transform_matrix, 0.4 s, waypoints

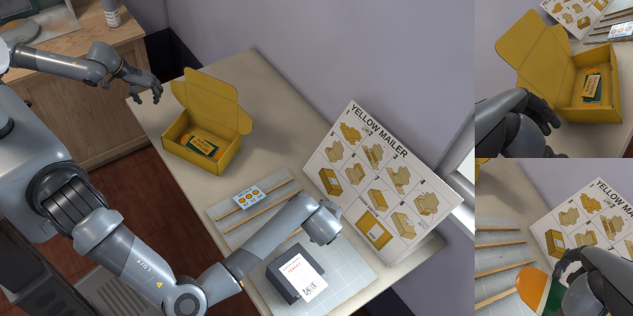R 557 -517 965, 1 -1 -100, 94 33 1, 31, tips 17 13 111, 27 78 111, 6 44 66, -13 41 59. L 493 188 1004, 1 0 -100, -82 57 -1, 36, tips 16 -20 123, 26 -73 124, 6 -73 124, -15 -73 121. Base. Camera 21 -731 2019, 41 42 -81, 71 -70 0
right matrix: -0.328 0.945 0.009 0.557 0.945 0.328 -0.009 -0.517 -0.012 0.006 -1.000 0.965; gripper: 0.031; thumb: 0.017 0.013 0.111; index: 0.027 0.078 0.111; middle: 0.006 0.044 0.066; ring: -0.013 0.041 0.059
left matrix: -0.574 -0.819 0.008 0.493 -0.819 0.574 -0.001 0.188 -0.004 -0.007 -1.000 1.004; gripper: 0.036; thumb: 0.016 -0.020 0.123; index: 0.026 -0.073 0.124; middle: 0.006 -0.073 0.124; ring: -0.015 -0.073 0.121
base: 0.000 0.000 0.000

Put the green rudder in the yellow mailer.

right matrix: -0.305 0.952 0.011 0.557 0.952 0.305 -0.003 -0.417 -0.006 0.010 -1.000 0.967; gripper: 0.017; thumb: 0.018 0.017 0.110; index: 0.027 0.074 0.110
left matrix: -0.574 -0.819 0.009 0.493 -0.819 0.574 -0.001 0.188 -0.004 -0.008 -1.000 1.004
